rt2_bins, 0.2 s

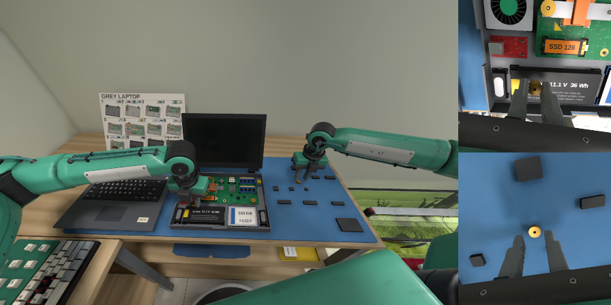R 466 -402 845, 0 0 -100, -26 -97 0, 27. L 434 34 866, -1 0 -100, -38 -93 1, 17. Base. Camera 136 -21 1341, 73 -17 -66, -23 -97 0

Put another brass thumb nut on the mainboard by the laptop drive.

0 128 128 128 128 128 128 193 130 105 128 127 129 206 255 128 128 128
